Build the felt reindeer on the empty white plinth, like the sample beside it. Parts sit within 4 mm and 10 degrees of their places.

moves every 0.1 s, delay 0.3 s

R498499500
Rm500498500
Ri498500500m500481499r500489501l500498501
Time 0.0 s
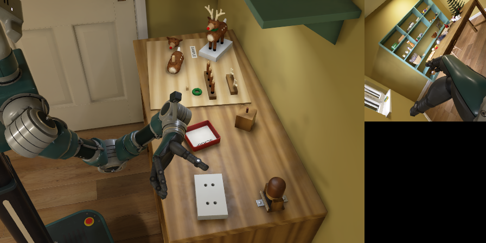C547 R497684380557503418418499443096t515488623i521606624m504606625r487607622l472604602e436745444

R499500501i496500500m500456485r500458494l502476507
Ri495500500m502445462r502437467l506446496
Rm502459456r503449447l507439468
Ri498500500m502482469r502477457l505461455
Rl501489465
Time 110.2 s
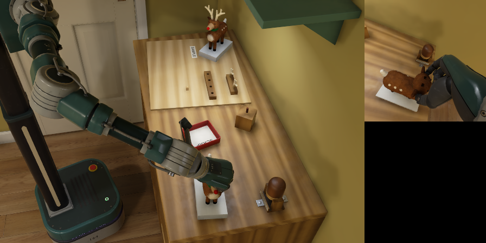C547 R518717400497596526600502504029t515515624i515575625m506544563r490542556l478542551e423643411

hold
hold
hold
R498500501t501508499i501492499
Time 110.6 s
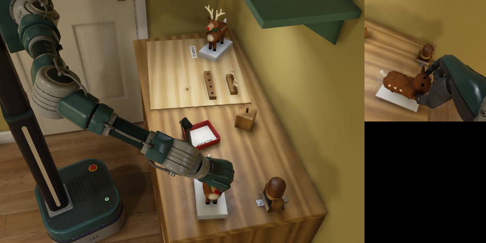C547 R519717401497596526600502504029t515515624i515575625m506544563r490542556l478542551e423642410

Rt500502500i500498500
R498500502t500499500i500501500
R499500502t500499500i500502500
Rt500498500i500502500
Rt500498500i500502500
Rt500494500i500507500m500499503r500499502l500499501
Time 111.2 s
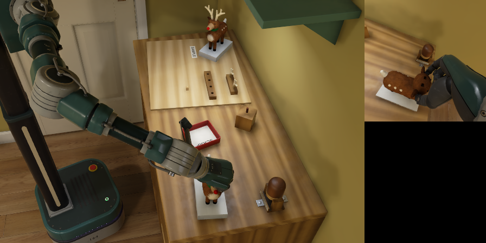C547 R518717401497596526600502504032t515514624i515576625m506544563r490542556l478542551e423642410

Rt500489500i500513500m500500506r500497503l500500503
Ri500512500m500500506r500499506l500499503
Rt500495500m500500506r500499504l501498506
Rm500500505r500500503
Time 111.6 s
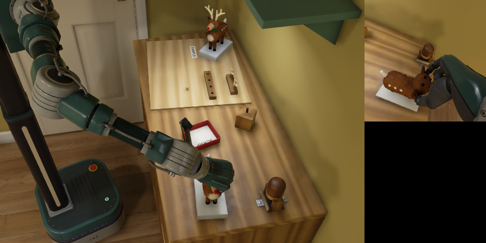C547 R519717401497596526600503504038t514510624i515582625m506544565r490541557l478541551e423642410

R498492500t500507500i500494500m500500504r500500505l501499505
R499481497t500512500i500489500
R500467496t500512500i500489500
R501456499499500500500t500511500i500489500
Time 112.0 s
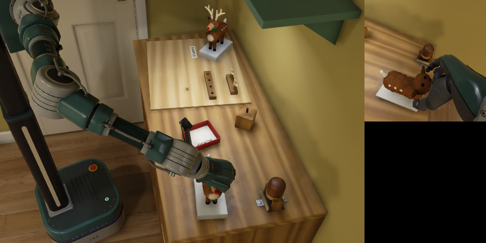C547 R518717401497596526600503504050t514503624i515591625m506544572r490540562l479539558e423642410

R503458513498500500500t500509500i500488500
R507471533496500500500t500509500i500494500
R512487550496500499500t500502500i500494500
R515497556495500499500t500503500
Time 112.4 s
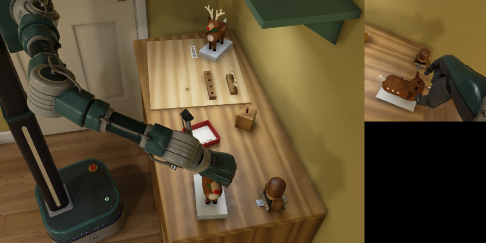C547 R519704399497597525600503504029t514517624i515577626m506544574r490540566l479539560e420639409

R515505556495500499500t501501499i501496499
R515509555494500499500t501507499i501492499m500500499r500500498l500500498
R514512555494500499500t500501500i500499500m500500501r499500500l500499500
R514513555494500499500t500504500i500496500m500500499r500500499l500500499
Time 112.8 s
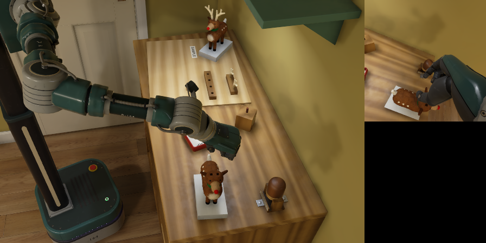C547 R524699418497598519600502504020t514522625i515570626m506544574r490540566l479539560e421637410

R514514555493500498500t500498500i500504500m500500501r500500501l500500501
R515514554492500498500t500499500i500503500
R514514554492500499500
R514514553492500499500
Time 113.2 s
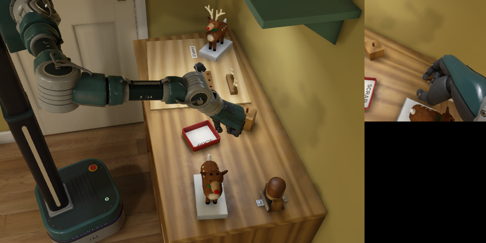C547 R531704440498599511600501504013t515526624i515565625m507544573r490540565l479539559e429642413

R514514554492500498500
R513514554491500498500
R512513555491500499500
R511513555491500500500
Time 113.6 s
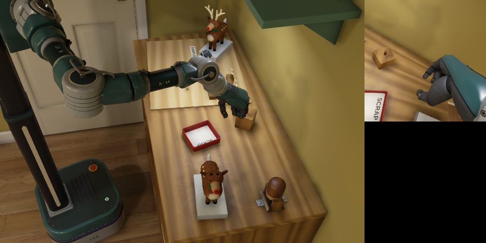C547 R537710461500600500600500504017t515525624i515569625m507544574r490540566l479539560e442653421

R511513555491500500500e533521541
R510512555491500500500e532518545
R509510556491500499500
R507511556491500500500
